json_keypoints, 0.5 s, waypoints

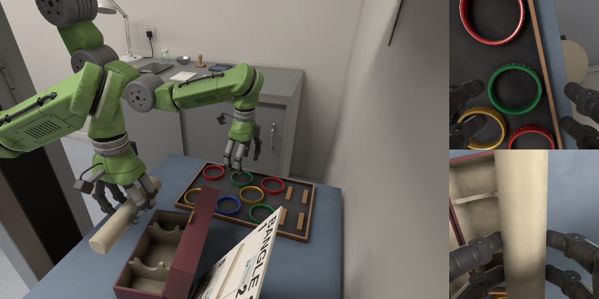R 440 -119 141, 0 0 -100, -100 -2 0, 32, tips 18 -24 145, 18 25 146, -18 25 146, -18 -24 145. L 581 227 69, 0 0 -100, 27 96 0, 73, tips 18 44 146, 18 -44 147, -18 -44 147, -18 44 147. Base. Camera 770 -428 536, -30 79 -53, 94 35 -1
{"right": {"points": [440.3, -119.3, 260.8, 466.6, -118.7, 140.9, 414.2, -119.7, 140.8], "thumb": [18.4, -23.9, 145.3], "index": [18.4, 24.5, 145.7], "middle": [-18.4, 24.6, 145.6], "ring": [-18.4, -23.8, 145.3]}, "left": {"points": [580.6, 226.6, 188.7, 592.9, 271.2, 68.8, 568.2, 182.1, 68.7], "thumb": [18.4, 44.3, 146.4], "index": [18.4, -44.2, 146.9], "middle": [-18.4, -44.2, 146.9], "ring": [-18.4, 44.3, 146.7]}, "base": [0.0, 0.0, 0.000]}

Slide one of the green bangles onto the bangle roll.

{"right": {"points": [440.0, -119.4, 261.1, 459.1, -118.8, 141.1, 421.2, -119.6, 141.1], "thumb": [18.4, 5.2, 132.2], "index": [18.4, -18.1, 121.9], "middle": [-18.4, -18.0, 121.9], "ring": [-18.4, 18.2, 123.2]}, "left": {"points": [582.0, 220.7, 174.3, 618.0, 253.0, 54.4, 546.5, 188.6, 54.2], "thumb": [18.4, 46.3, 146.4], "index": [18.4, -46.2, 146.9], "middle": [-18.4, -46.2, 146.9], "ring": [-18.4, 46.3, 146.7]}, "base": [0.1, 0.0, 0.000]}
